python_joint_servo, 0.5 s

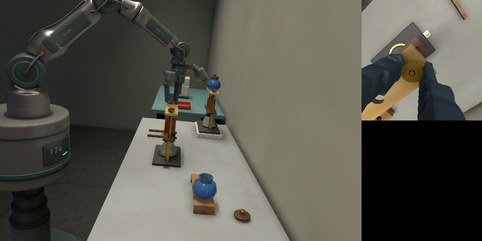R joints -41 39 82 1 58 80, 505 416 258, -1 1 -100, 64 77 0, 26. Torso joints 179. Base. Camera 886 -836 557, -25 92 -29, 95 29 10
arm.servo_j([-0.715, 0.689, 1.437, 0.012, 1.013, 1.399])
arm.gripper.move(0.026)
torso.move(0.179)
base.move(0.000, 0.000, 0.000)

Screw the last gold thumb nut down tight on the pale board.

arm.servo_j([-0.710, 0.691, 1.436, -0.001, 1.013, 1.935])
arm.gripper.move(0.014)
